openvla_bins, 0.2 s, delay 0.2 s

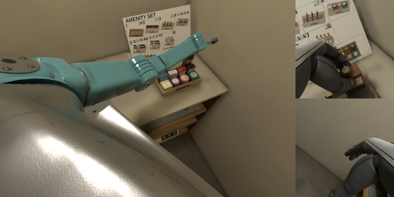R 312 555 524, 0 53 85, 93 -31 19, 96, tips 15 -12 123, 21 106 124, 4 106 125. L 236 -242 731, 36 36 86, 39 78 -48, 22, tips 16 -28 124, 24 -64 125, 6 -64 126. Base. Head 40 58. Camera 1469, 0 -53 -85

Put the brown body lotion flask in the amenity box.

128 128 128 128 128 128 255 128 128 128 128 128 128 128 128 128 128 130 131 128 128 128 18 128 128 128 128 128 128 128 128 128 128 128 128 128 128
